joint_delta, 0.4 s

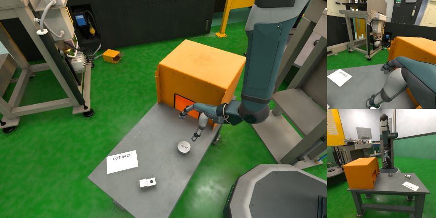R joints 1 81 110 -60 49, 539 27 175, 35 45 -82, 79 -61 0, 86, tips 15 -4 124, 21 97 125, 4 97 125. Torso joints 595. Camera 402 385 722, 36 -54 -76, -85 -52 -4

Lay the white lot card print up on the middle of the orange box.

R500496505498500499t500500500i500500500m500500500 T466
